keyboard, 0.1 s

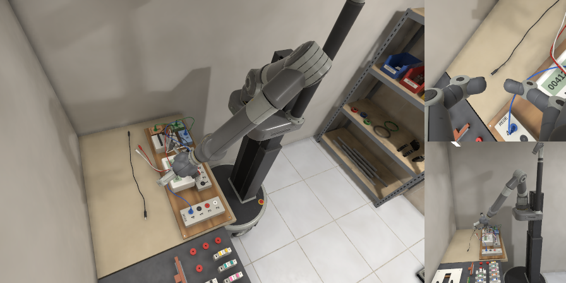R -106 858 504, -66 75 -6, 38 40 83, 25, tips 0 -25 158, 30 125 157, 0 23 160, -30 125 157. Base. Camera 1952, 8 76 64, 99 -11 0

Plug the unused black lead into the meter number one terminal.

> a7 s4 k2 e1 l1
